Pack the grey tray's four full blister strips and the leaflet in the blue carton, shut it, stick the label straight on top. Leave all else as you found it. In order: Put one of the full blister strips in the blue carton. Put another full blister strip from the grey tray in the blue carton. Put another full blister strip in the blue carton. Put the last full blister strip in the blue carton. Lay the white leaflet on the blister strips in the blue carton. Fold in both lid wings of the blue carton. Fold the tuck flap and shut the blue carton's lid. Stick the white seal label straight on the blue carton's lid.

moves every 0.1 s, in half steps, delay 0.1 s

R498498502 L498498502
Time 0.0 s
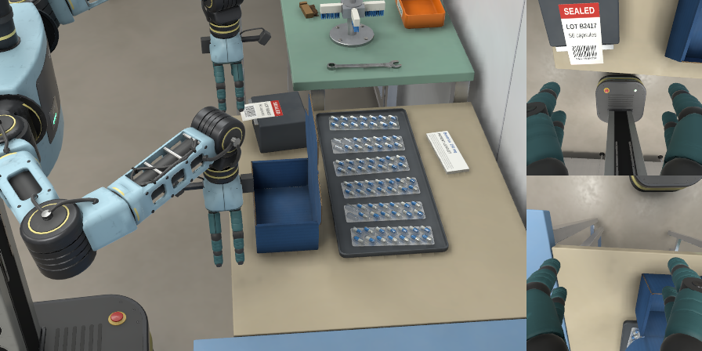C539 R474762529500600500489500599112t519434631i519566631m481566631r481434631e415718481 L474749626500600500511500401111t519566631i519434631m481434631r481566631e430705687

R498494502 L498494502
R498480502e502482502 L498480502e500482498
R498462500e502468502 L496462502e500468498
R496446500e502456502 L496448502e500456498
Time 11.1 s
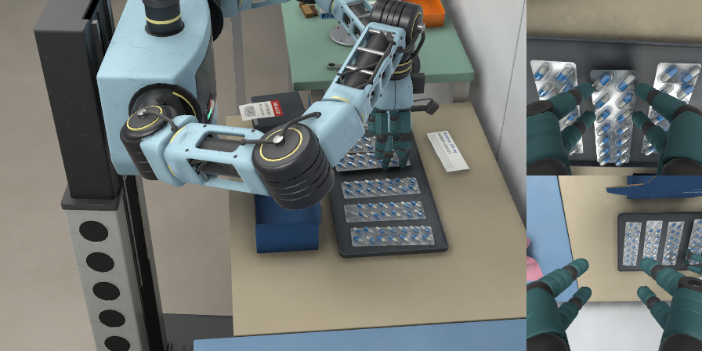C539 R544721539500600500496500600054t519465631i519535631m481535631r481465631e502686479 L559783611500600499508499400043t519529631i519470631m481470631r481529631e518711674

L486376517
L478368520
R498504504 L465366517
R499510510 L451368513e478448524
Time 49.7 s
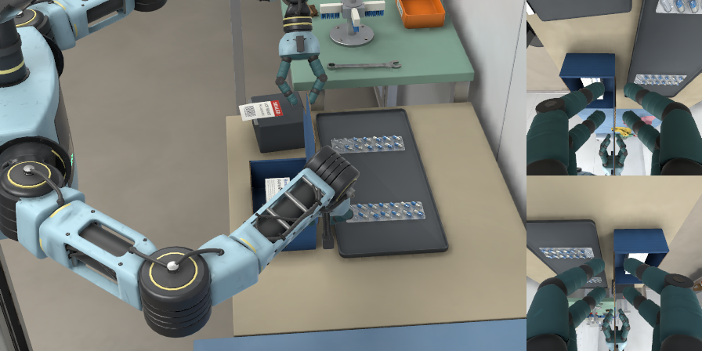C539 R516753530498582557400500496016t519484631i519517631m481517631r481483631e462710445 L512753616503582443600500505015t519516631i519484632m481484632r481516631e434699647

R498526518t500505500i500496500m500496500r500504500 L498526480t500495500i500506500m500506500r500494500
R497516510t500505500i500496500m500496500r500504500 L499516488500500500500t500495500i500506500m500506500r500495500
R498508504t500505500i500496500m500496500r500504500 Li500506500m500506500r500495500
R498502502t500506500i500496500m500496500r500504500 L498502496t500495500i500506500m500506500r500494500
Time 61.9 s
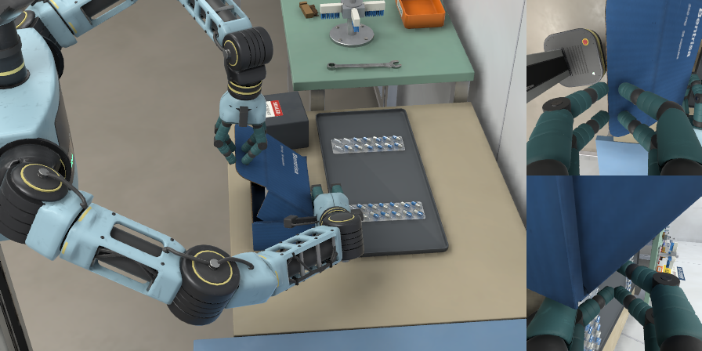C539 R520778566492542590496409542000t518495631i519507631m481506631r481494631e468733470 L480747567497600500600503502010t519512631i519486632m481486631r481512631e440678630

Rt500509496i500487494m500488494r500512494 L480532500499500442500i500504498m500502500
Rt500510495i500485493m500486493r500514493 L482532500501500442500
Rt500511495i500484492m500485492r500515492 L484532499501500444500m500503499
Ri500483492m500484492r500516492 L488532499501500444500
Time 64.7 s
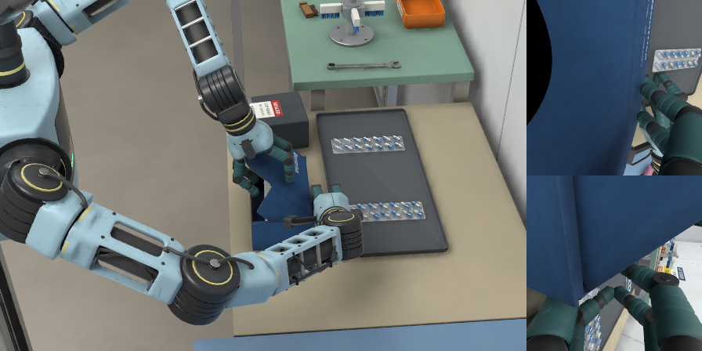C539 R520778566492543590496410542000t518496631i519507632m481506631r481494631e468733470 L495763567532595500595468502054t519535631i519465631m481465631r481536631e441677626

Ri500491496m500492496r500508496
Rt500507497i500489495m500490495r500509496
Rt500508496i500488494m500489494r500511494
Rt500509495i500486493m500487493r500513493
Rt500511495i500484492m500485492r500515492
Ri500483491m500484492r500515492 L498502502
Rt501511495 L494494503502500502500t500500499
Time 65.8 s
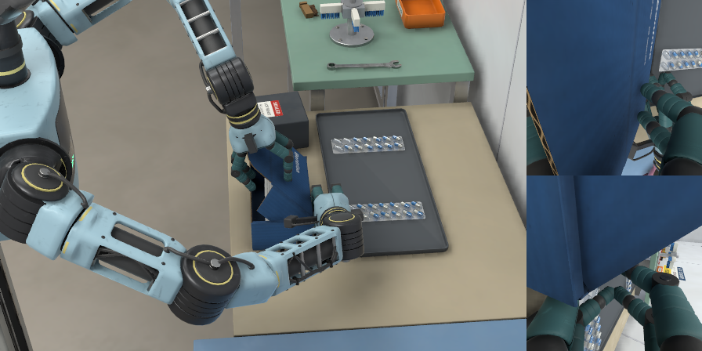C539 R520778566492542590496409542000t519496631i519507631m481505631r481494631e468733470 L493759567527596500596473502054t519536630i519465631m481465631r481536631e441677627

Rt500505498i500492496m500493497r500507497 L456432504500502526500t500495501r500495500
L458430504501502530500t500495501r500495500
L468432503501500536500t500498500i500504500m500504500r500496500
L478438502500500540500t500494499i500510499m500510499r500490499
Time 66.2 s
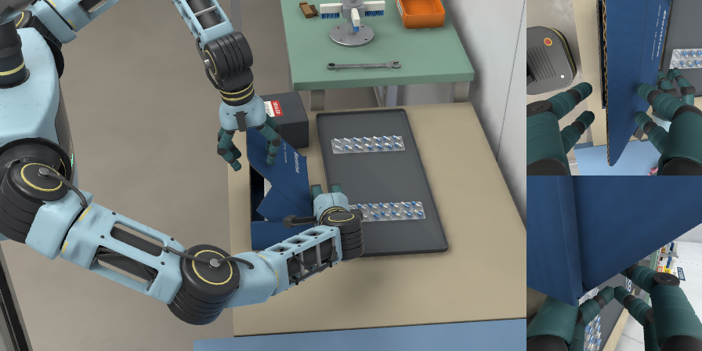C539 R520778566492543590496409542000t519496631i519507631m481506631r481494631e468733470 L486748568513599499599487501045t519531631i519469631m481469631r481531631e438674630

L494450501500500546500t500490500i500510500m500510500r500490500
L508460499500500548500t500489500i500512500m500511500r500488500
L518472500500500544500t500489500i500511500m500511500r500489500
L520480500499500538500t500496500i500503500m500503500r500497500
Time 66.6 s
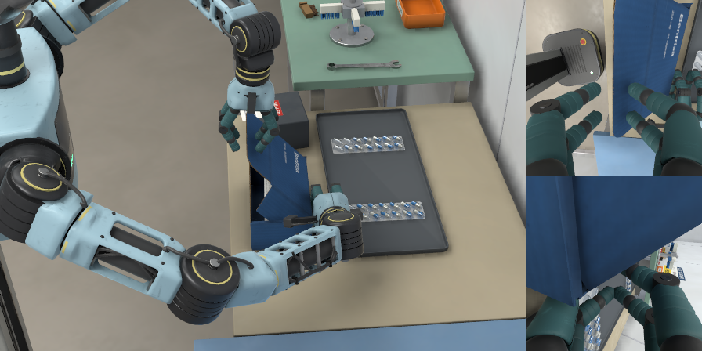C539 R520778566492543590496410542000t519496631i519507631m481506631r481494631e468733470 L485739568482598499598518502021t519519631i519481631m481481631r481519631e442676623

Rt500506497i500491496m500492496 L516488501500502526500t500496499i500506498m500506498r500494498
Rt500507496i500489495m500490495r500510495 L510492501500500518500t500496500i500504500m500504500r500496500
Rt500508496i500487494m500489494r500511495 L504496502
Rt500509496i500486494m500487494r500513494 Lt500497501m500502501
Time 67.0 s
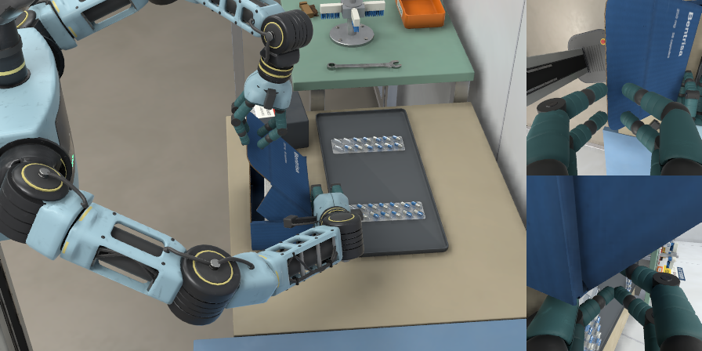C539 R520778566492543590496409542000t519496631i519507631m481505631r481494631e468733469 L488737568469595499595531501011t519514631i519486630m481486630r481514630e445680618

Rt500510496i500484493m500486493r500514493 L498498500t500499500i500501500m500501500r500498500
Rt500511495i500483491m500484492r500516492 Lt500495498i500508497m500508497r500492497
Rt500505498i500491496m500493497r500507497 Lt500498499i500502499m500502499r500498499
Rt500502498i500495497m500496498r500503498 Lt500497501i500503501m500503501r500497501
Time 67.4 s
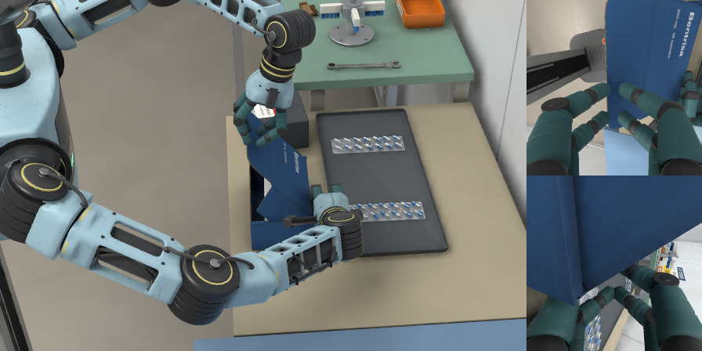C539 R520778566492543590496409542000t519496631i519507631m481505631r481494631e468733469 L488737568469595499595531501003t519510630i519491629m481490629r481509629e446680617

Rm500497498 L496500500i500501502r500499502
Rt500502498i500495497 L494502501500502498500t500497501m500501502
Rt500502499 L492502501502502496500t500495500i500504500m500504500r500496500
Ri500496498 L488502501501502494500t500495500i500505500m500505500r500495500
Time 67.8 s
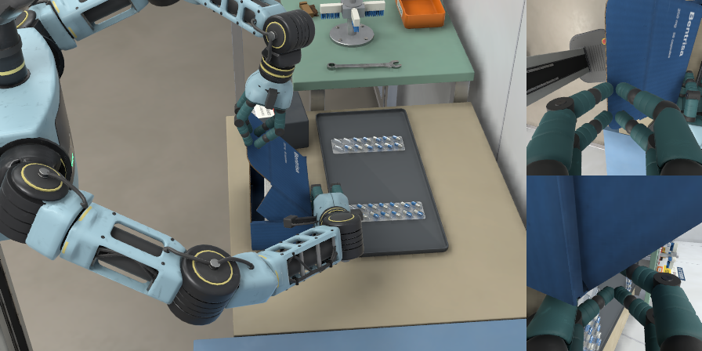C539 R520778566492542590496409542000t519495631i519508631m481506631r481493630e468733470 L487737568470595499595530501000t519508631i519492631m481491631r481508631e445680618

L486504501501500494500t500498499i500503499m500503499r500497499
L484506501499500492500t500493496i500511495m500511495r500489495
Rr500503499 L484508501499500492500t500496498i500507497m500506497r500494497
L482510502499500490500t500496499i500506498
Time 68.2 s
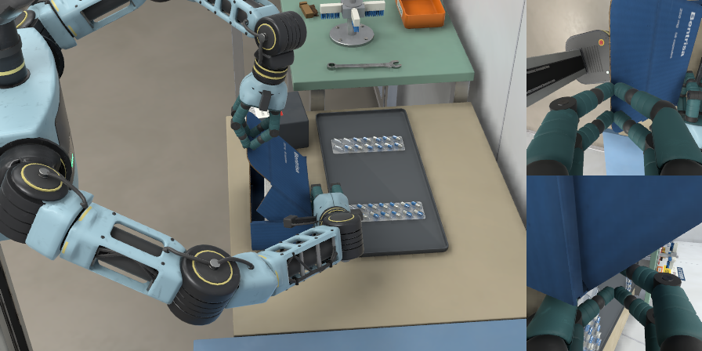C539 R520778566492542590496409542000t519495631i519508631m481506631r481493630e468733470 L485738568474597500597526501000t519506631i519494631m481494631r481506631e444678621

L482514502501500488500m500505498r500495498
Rt500502499 L482516502501500484500
L484516501500500480500m500505498e484482520
L484516501500500478500r500495498e482482522
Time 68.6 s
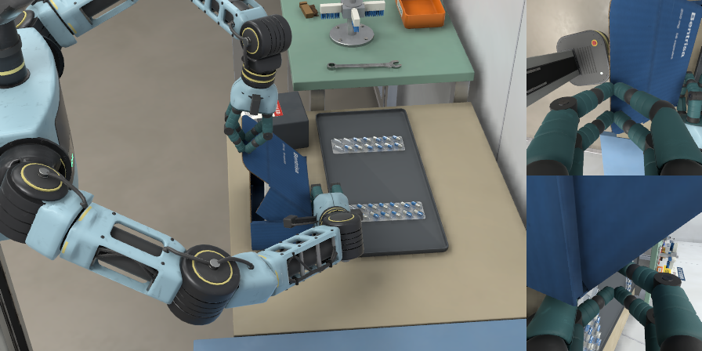C539 R520778566492542590496409542000t519495631i519508631m481506631r481493631e468733470 L483741568483599500599517501000t519506631i519493631m481493631r481506631e442676625

Rt500505497i500491496m500492496r500508496 L486516501500500476500i500506497
Rt500505498i500493497m500493497r500507497 L488514501500500476500t500497498i500506497m500504498
L490512501498500480500i500506497r500496498
Rt500506498i500491496m500492496r500508496 L494510501499500486500m500505498r500496498
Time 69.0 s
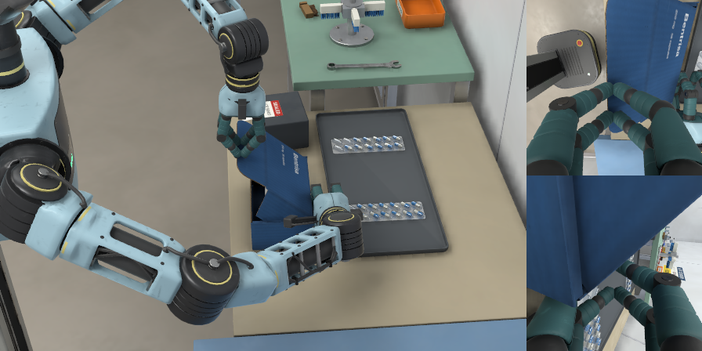C539 R520778566492543590496409542000t519495630i519507630m481506630r481494630e468733470 L481743568497600500600503501000t519505631i519492631m481492631r481506631e438673628

Rt500507498i500489496m500490496r500510496 L496506500499500492500t500498499
Rt500508497i500487495m500488495r500512495 L500504500
Rt500509496i500486494m500487494r500513494
Rt500510495i500484492m500485493r500515493
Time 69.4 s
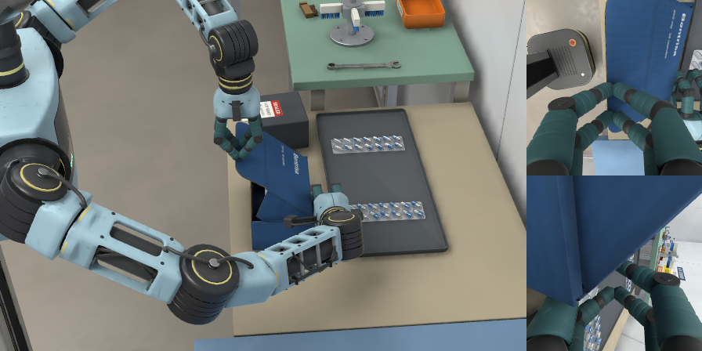C539 R520778566492543590496410542000t518496630i519507631m481505631r481494630e468733470 L481744568500600500600500501000t519505630i519492631m481492631r481505630e438673629

Rt500511494i500483491m500484492
Rt500511495i500483492
Rr500515492 L500502500500500498500
L496502500500500496500
L492502501501500490500
L488502501501500486500
L486504501500500482500
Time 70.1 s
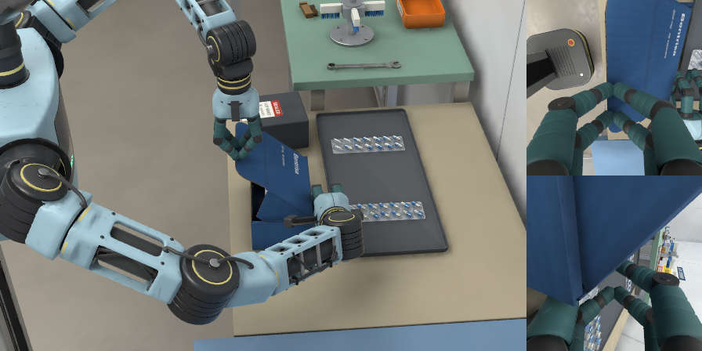C539 R520778566492542590496409542000t518496631i519507631m481505631r481494630e468733470 L480744568503600500600497501000t519505631i519492631m481493631r481506631e436672630

L486504501500500480500i500506498
L486506499500500478500
L488508499500500476500
L490508501500500476500i500505498
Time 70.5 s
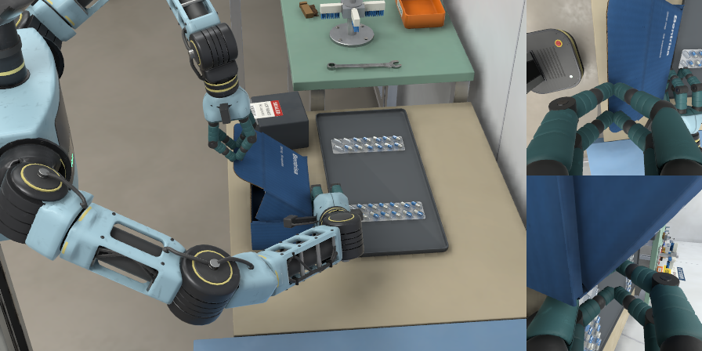C539 R520778566492543590496409542000t518496631i519507631m481505631r481494630e468733470 L478745568515599500599485501000t519506631i519493631m481493631r481506631e434669632

L492508501500500476500m500504498
L496508500500500478500
L500508500498502482500t500498499
L502506500499502486500
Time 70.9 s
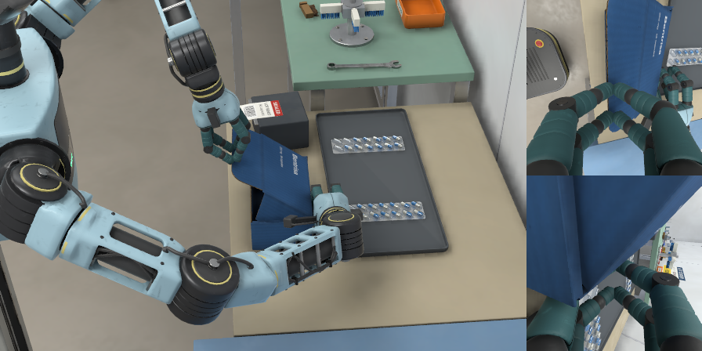C539 R520778566492543590496410542000t518496631i519507631m481505631r481494630e468733470 L477746568529596501596471501000t519506631i519492631m481493631r481506631e432667633

L502506500499500490500
hold
L502502500500500496500
hold
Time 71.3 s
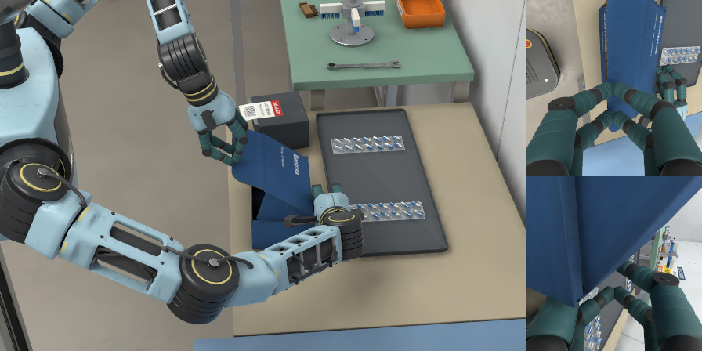C539 R520778566492543590496410542000t518496631i519507631m481505631r481494630e468733470 L477747568534594500594466501000t519505630i519492631m481492631r481506630e431667633

hold
Lt500498499
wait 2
L498500500
L496498500
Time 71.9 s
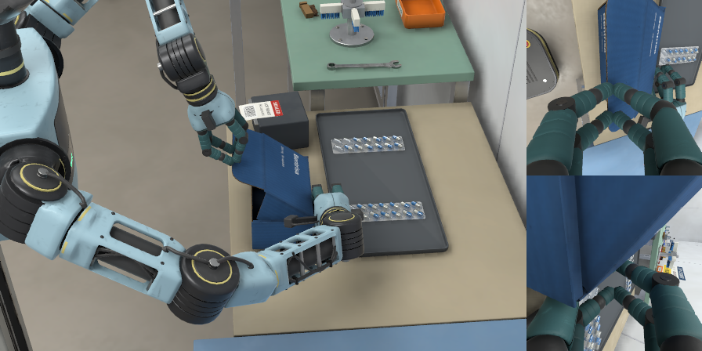C539 R520778566492543590496410542000t518496631i519507631m481505631r481494630e468733470 L477747568534594500594466501000t519505630i519492631m481492631r481506630e431667633

L492496501
L492496501
L492498501e496494498
L492498501
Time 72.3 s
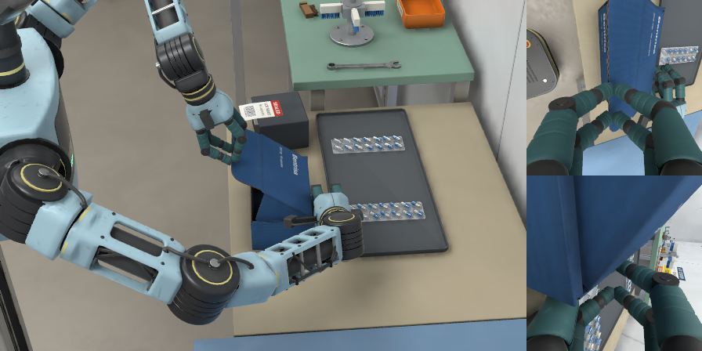C539 R520778566492543590496409542000t518496631i519507631m481505631r481494630e468733470 L477746568534594500594466501000t519506630i519493631m481493631r481506630e430666633

Rt500507496i500488494m500489495r500511495
Rt500505498i500492496m500493497r500507497 Lt500496499i500506498m500508497r500493497
L500500500i500506497
L500502500t500494498i500508496m500510496r500491496
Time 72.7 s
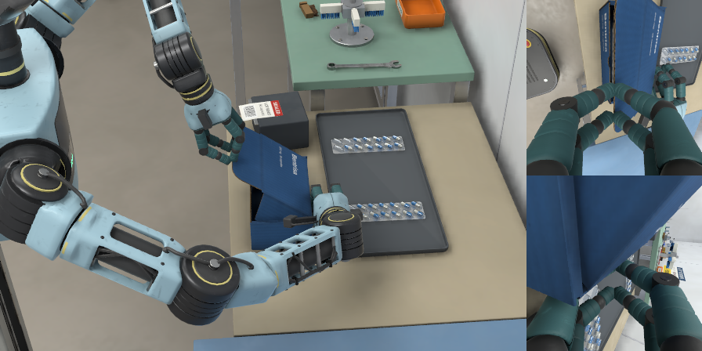C539 R520778566492543590496409542000t518496631i519507631m481506631r481494631e468733470 L476746568534594500594466501000t519505630i519495630m481493630r481506630e430665633

Rt500506497i500490496m500491496r500509496 L500504500t500495498i500507497m500508497r500492497
Rt500507497i500488495m500490495r500510495 L500504500
Rt500508496i500487494m500488494r500512494 Li500506498m500508497
Rt500507497i500488495m500490495r500510495
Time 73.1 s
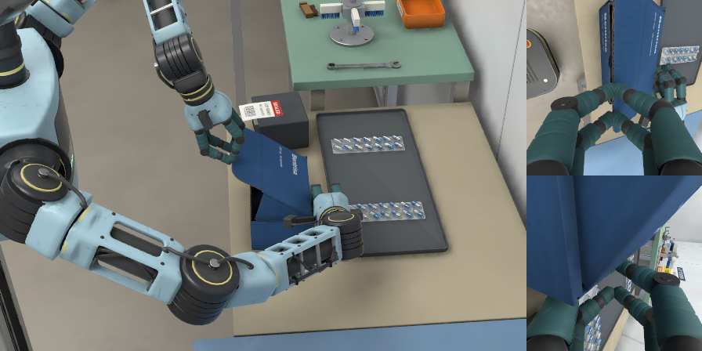C539 R520778566492543590496409542000t518496631i519507631m481505631r481494631e468733470 L476747568534594500594466501000t519504630i519496630m481495630r481503630e430666633

Rt500505498i500492496m500493497r500507497
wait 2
Ri500491496m500492496 L500504500500500498500
Rt500506497r500508496 L498506500500500496500
Ri500490496 L496512500501500490500
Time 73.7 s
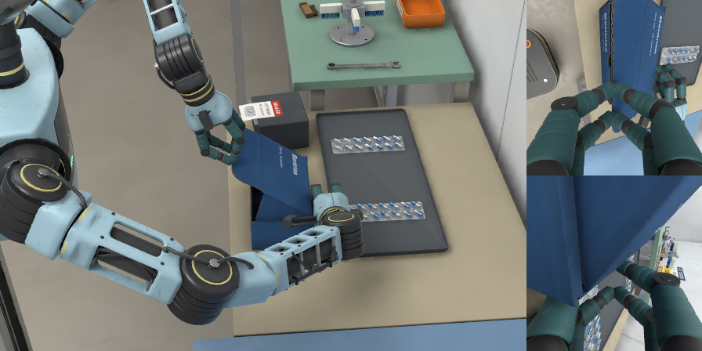C539 R520778566492543590496409542000t518496631i519507631m481506631r481494631e468733470 L476747568535594500594465501000t519505631i519495631m481495630r481504630e430666633

Rt500507497i500489496m500491496r500509496 L494516501501500486500t500495498
Rt500508497i500487495m500489495r500511495 L494518501501500484500
Rt500509496i500486493m500487494r500513494 L496520500498500482500i500509496
Rt500510495i500484492m500486493r500514493 L498522500500500480500t500494497i500511495m500510496r500491496
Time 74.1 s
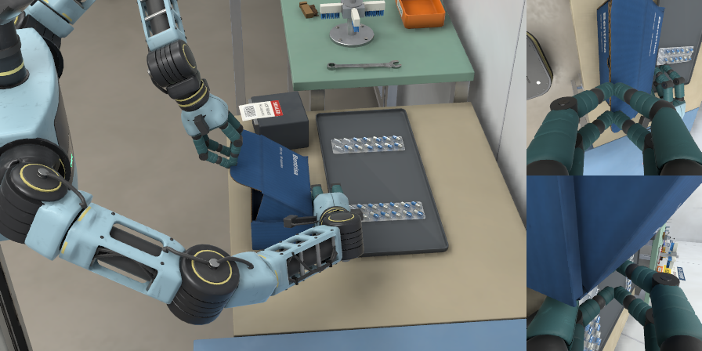C539 R520778566492543590496410542000t518496631i519507631m481506631r481494631e468733470 L475749568541591501591459501000t519505631i519494631m481494631r481505631e430665632

Rt500511494i500483491m500484492r500515492 L498524500500500478500t500496498i500508497m500507497r500494497
L500524500500500478500t500497499i500505498m500505498r500496498
L500524500500500476500t500498499e512502483
L500522500500500476500m500505498r500496498e514504481
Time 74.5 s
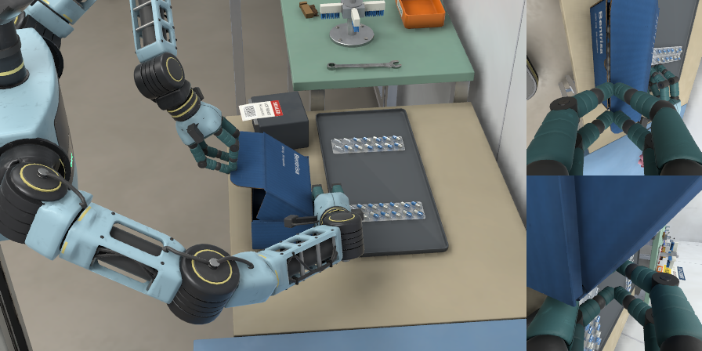C539 R520778566492543590496409542000t518496631i519507631m481505631r481494630e468733470 L475753568553585501585447501000t519506631i519493631m481493631r481506631e432665630

L498518500500502478500e514506481
L500512498498502482500m500504498
L500508498499500486500r500496498
L500504498499500492500
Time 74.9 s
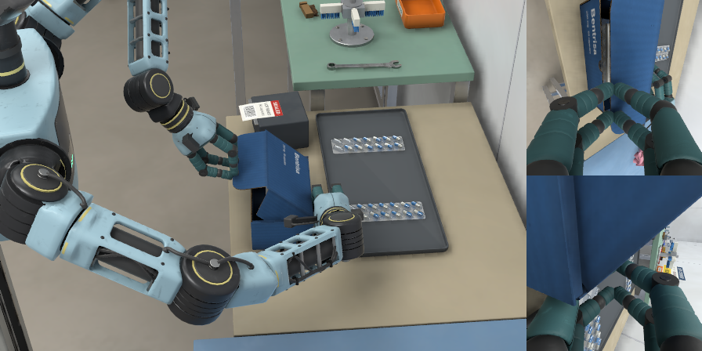C539 R520778566492543590496409542000t518496631i519507631m481505631r481494630e468733470 L476755568563578500578437500000t519506631i519493631m481493631r481506631e434666628

Li500505498
L498502500t500498499i500504498
hold
hold
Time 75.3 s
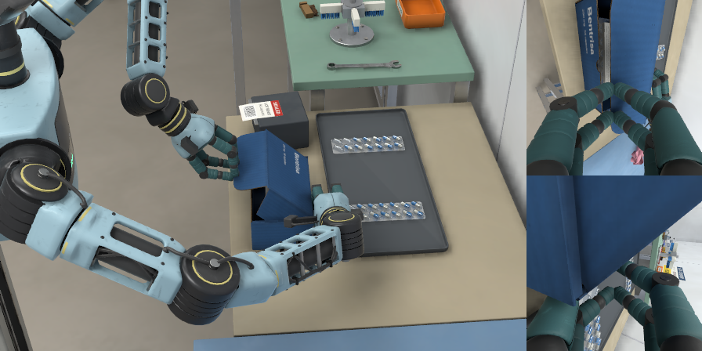C539 R520778566492543590496409542000t518496631i519507631m481505631r481494630e468733470 L476756568564576500576436500000t519506631i519493631m481493631r481506631e434666627

L498504500500500496500i500504498
L500506500499500492500r500497498
L500514500501500486500
L502518502500500480500
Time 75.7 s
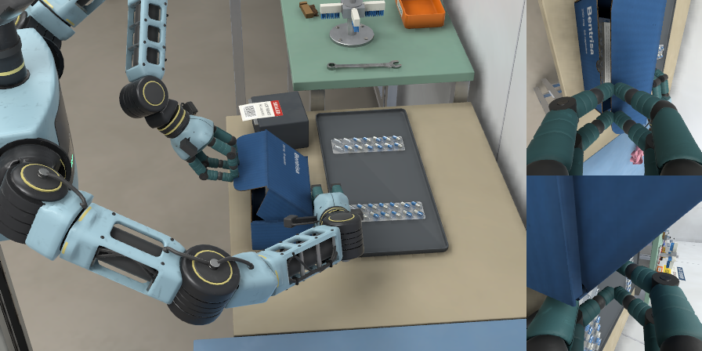C539 R520778566492543590496409542000t518496631i519507631m481505631r481494630e468733470 L476757568567574500574433500000t519506631i519493631m481493631r481506631e436667626

L504522500500500478500
L508522499500500480500t500498499m500503498
L510522499499500486500e520520480
L512522499499500492500
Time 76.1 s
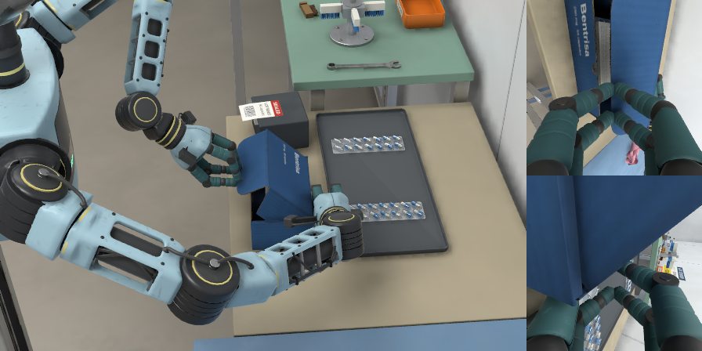C539 R520778566492543590496409542000t518496631i519507631m481505631r481494630e468733470 L477760568575566501566425500000t519506631i519493631m481493630r481506630e440672623

L514520501
L516516501500500498500t500495498i500508496m500508497r500492497
L516514501t500494497i500510495m500510496r500490496
L518510500t500493497i500512494m500511495r500489495
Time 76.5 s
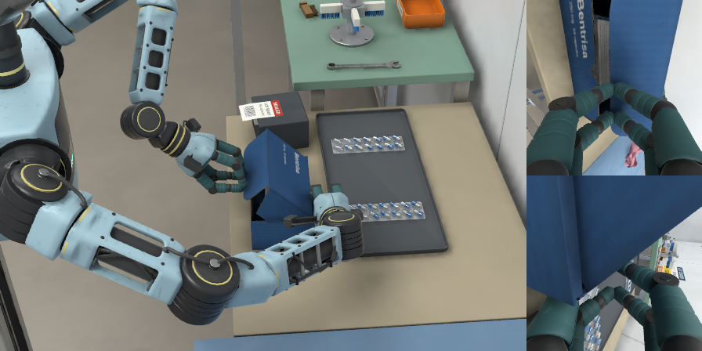C539 R520778566492543590496409542000t518496631i519507631m481505631r481494630e468733470 L480764568576565501565424500000t519505630i519493631m481494630r481505630e442674621

L516506501t500493497i500513494m500512495r500488495
L510504501t500492497i500514494m500514494r500487494
L506502501t500491496i500516492m500515493r500486493
Lt500490495i500517492m500517492r500485492
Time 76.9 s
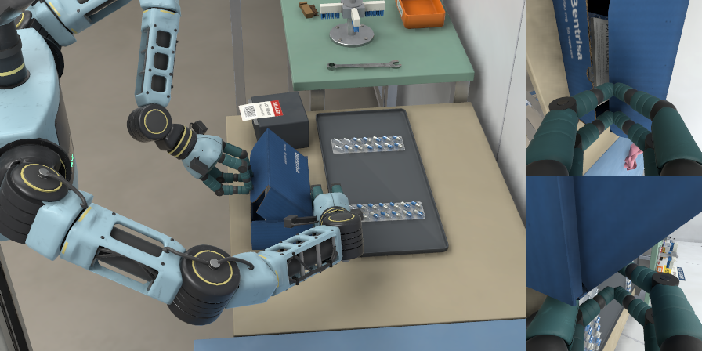C539 R520778566492542590496409542000t518496631i519507631m481505631r481494630e468733470 L483765568576564500564424501000t519505630i519494631m481494630r481505630e442675622

Lt500489495i500519491m500518491r500483491
Lt500488494i500520490m500519490r500482490
Lt500487494i500521489m500520490r500481490
Lt500486493i500522487m500521488r500480488
L500498500m500522488r500479488
L502496500
L504490500
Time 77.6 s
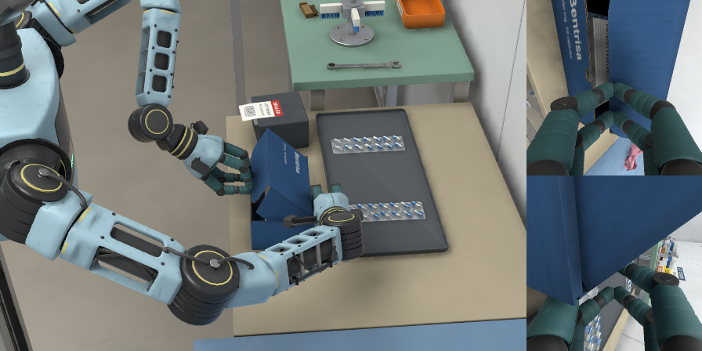C539 R520778566492542590496409542000t518496631i519507631m481505631r481494630e468733470 L483765568576564500564424500000t519504630i519494631m481494631r481505630e442675622

L508486501
L510484501
L512484501m500521488
L512486501t500492496i500515492m500514492r500486493
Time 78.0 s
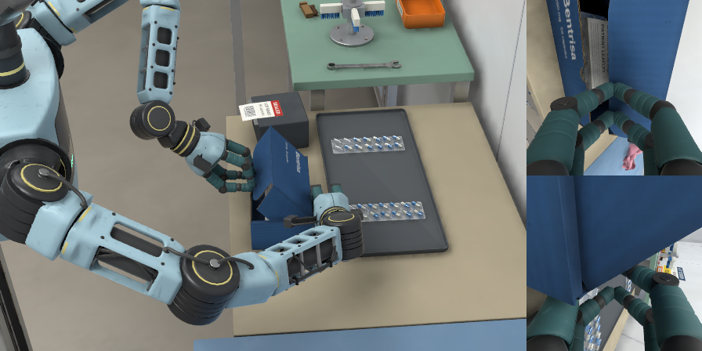C539 R520778566492542590496409542000t518496631i519507631m481505631r481494630e468733470 L485762568576565500565424501000t519504630i519494631m481494631r481505630e441674623

L512486501t500500499i500503497m500503497r500498498
L510486499t500516501i500486500m500486500r500515501e496488498
L510486499t500507501i500494500m500494501r500507501
L508488499t500517501i500483501m500484501r500517501
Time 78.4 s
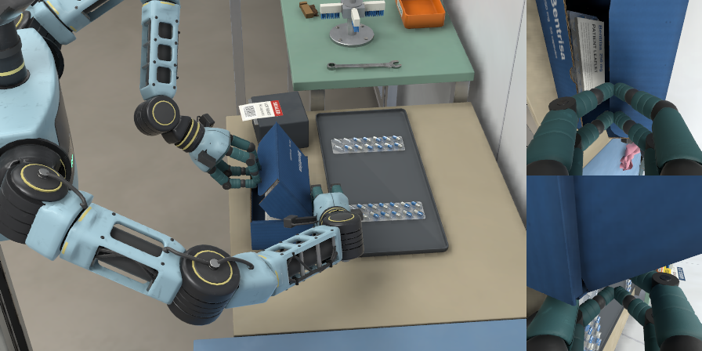C539 R520778566492543590496409542000t518496631i519507631m481505631r481494630e468733470 L487760568576564500564424501005t519511630i519490631m481490630r481510630e440672623

L510490501t500507500i500494500m500494500r500509500
L512492501501500506500t500520499i500484500m500484500r500521499
L514496501501500514500t500506500i500496500m500495500r500512500
L518502502501500528500t500515500i500486500m500485500r500523499
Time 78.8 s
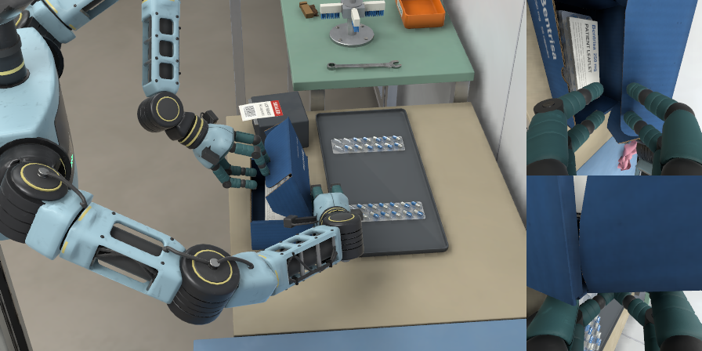C539 R520778566492542590496409542000t518496631i519507631m481505631r481494630e468733470 L489759568575566501566425500033t519527631i519477631m481477631r481524631e439670623

L522508502500500540500t500508500i500489500r500519499
L526510502500500548500t500508500r500510500e494488497
L528514499499500552500t500504500r500500501e501498490
L526514498499500552500t500501500r500495501
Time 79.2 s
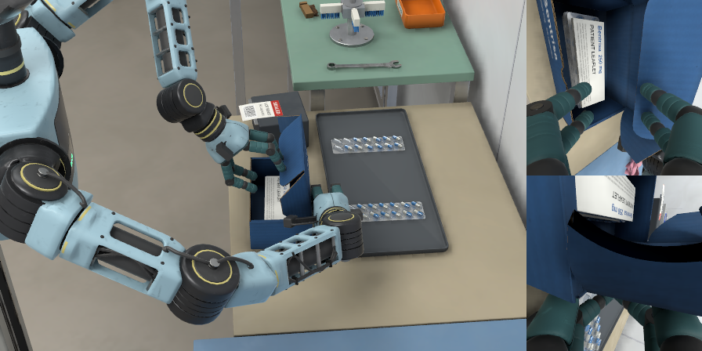C539 R520778566492543590496409542000t518496631i519507631m481505631r481494630e468733470 L492760568558581501581442500054t519536631i519466631m481466631r481542630e438669623

L524516498498500548500t500499500r500494501
L518512498500500540500
L512510499499500528500r500498500
L504504500499500516500r500499500
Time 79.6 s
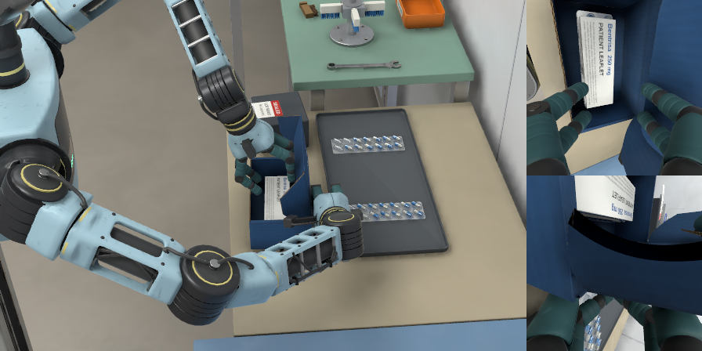C539 R520778566492543590496409542000t518496631i519507631m481505631r481494630e468733470 L496763568536593501593464501055t519536631i519465631m481465631r481535631e440672623

hold
hold
Lr500501500
hold
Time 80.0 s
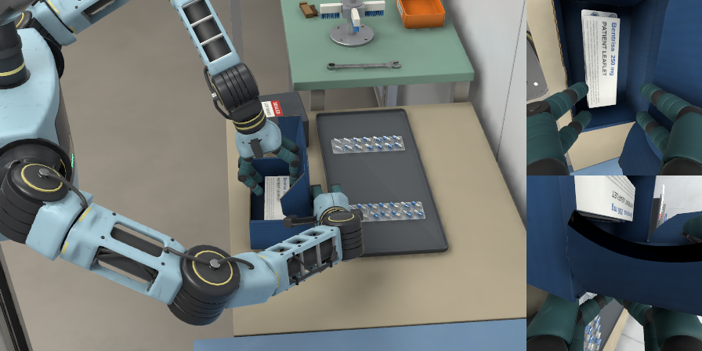C539 R520778566492543590496409542000t518496631i519507631m481505631r481494630e468733469 L497764568529596500596471501054t519535631i519465631m481465631r481535631e441674622

Rt501505498i500492496m500493497r500507497
Rt500502499i500495498m500497499r500503499 L492498501
Ri500496497m500497498 L486496501
Rt500506497i500490495m500491496r500509496 L474492502r500502500
Rt500510495i500484492m500485492r500515492 L466486503
Rt500510495i500483492r500516492 L460478502
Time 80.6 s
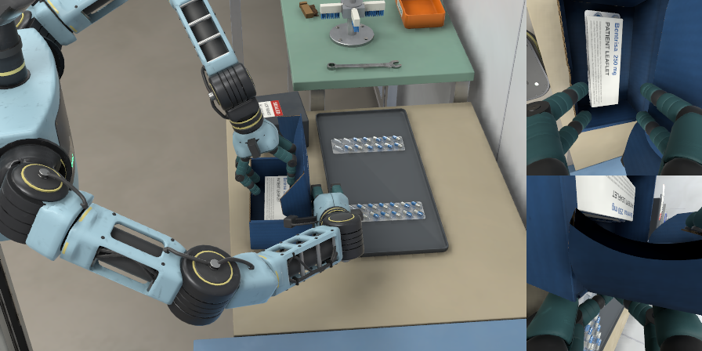C539 R520778566492542590496409542000t518496631i519508631m481506631r481494631e468733469 L494763568530596500596470501054t519535631i519465631m481465631r481535631e440673624

Rt500510495m500485492 L460472502
Ri500485493m500487493r500513493 L462466501
Rt500509496m500486493 L466462501r500502500
Rr500514493 L468458501
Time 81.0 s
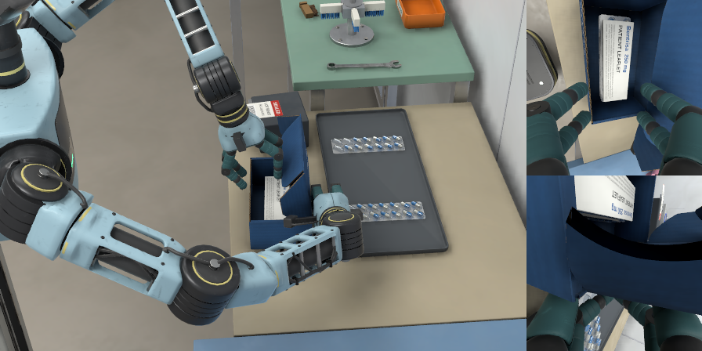C539 R520778566492542590496409542000t518496631i519507631m481505631r481494630e468733469 L488759568530595500595470501054t519535631i519465631m481465631r481535631e437670626

Rt500510495i500483492m500485492r500515492 L468458505
L467460509
L465464513
L467474513r500499500
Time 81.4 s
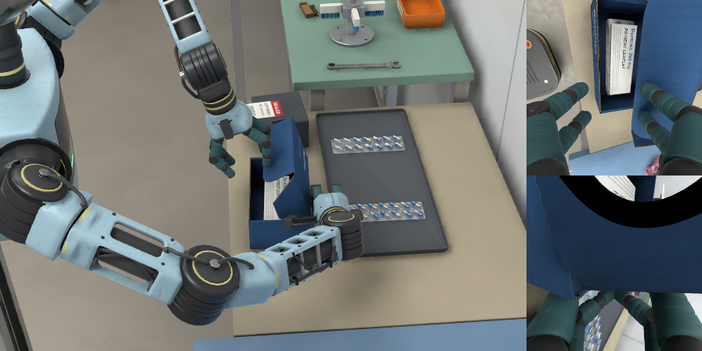C539 R520778566492542590496409542000t518496631i519507631m481505631r481494630e468733469 L482751569530595500595470501054t519535631i519465631m481465631r481536631e432665630

L473482511r500499500e481486514
Rt500508497i500488494m500489495r500511495 Le490492505
Rt500502499i500496498m500497499r500503499 L492496503
hold
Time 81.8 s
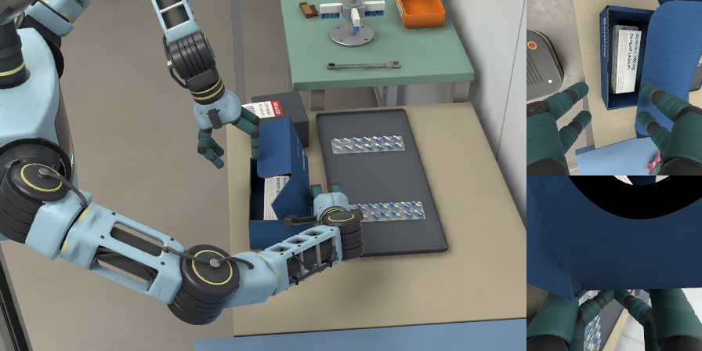C539 R520778566492543590496409542000t518496631i519507631m481505631r481494630e468733470 L479748570530595500595470501054t519535631i519465631m481465631r481536631e429663631

Rt500502498i500496498m500497498r500503498
hold
R498498498t500502499 L496498502t500495500i500505500m500505500r500495500
R499494492i500496498 L495492512496500500500
R502488480 L495484529494500503500t500495500i500505500m500505500r500495500
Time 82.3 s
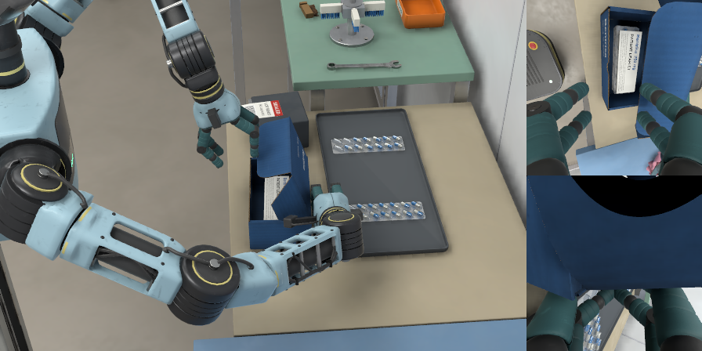C539 R520778566492543590496409542000t518495631i519507631m481506631r481493630e468733469 L478748571529596500596471501049t519532631i519467631m481468631r481533631e429663632

R510476459500502500500 L497474556486498505500t500495500i500505500m500505500r500495500
R517464440502506500500r500503499 L503470582481498508500t500495500i500505500m500505500r500495500
R517450426502514500500 L513472603471496511500t500495500i500505500m500505500r500495500
R511442419500522500500e476466414 L523482614467496513500t500495500i500506500m500505500r500495500
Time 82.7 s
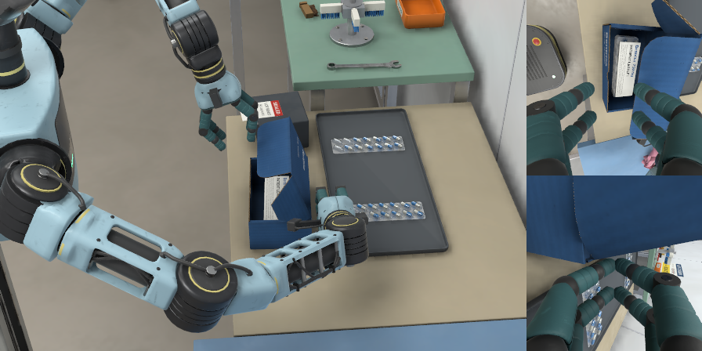C539 R523773557495542591497409542000t518495631i519508631m481506630r481493630e466731462 L479743583526596490597475505038t519527631i519472631m481473631r481528631e420668646

R486438417500530500500e460456391 L533500615463494513500t500495500i500506500m500505500r500495500
R458438419500534502500t500502499e443448381 L540518613461494514500t500495500i500506500m500505500r500495500
R427444426500536502500e427448380 L548536606459494516500t500495500i500506500m500505500r500495500
R412452436500534502500e420446393 L553550598459494516500t500495500i500506500m500505500r500495500
